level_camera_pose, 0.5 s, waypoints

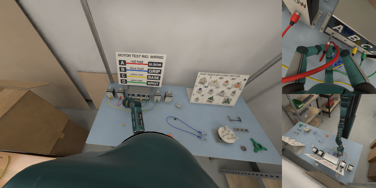R -94 757 468, 6 80 60, 100 0 -10, 4, tips 0 -20 150, 5 3 154, -5 3 154. Base. Camera 812, 0 81 59, 100 0 0
R477689367506580560600500490004t500500500i500500500m500500500 B500500500

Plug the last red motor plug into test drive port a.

R476690363506580560600500490034t500522487i464479465m538478464
